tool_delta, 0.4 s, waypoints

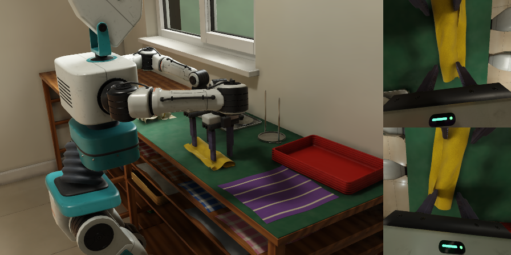R 76 675 1479, 0 100 -1, 87 1 49, 60. L 6 674 1620, 0 100 0, -87 0 -49, 58. Base. Camera 702, -2 35 94, 100 5 0

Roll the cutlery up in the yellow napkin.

R500500512500500500500 L500500512 B500500500
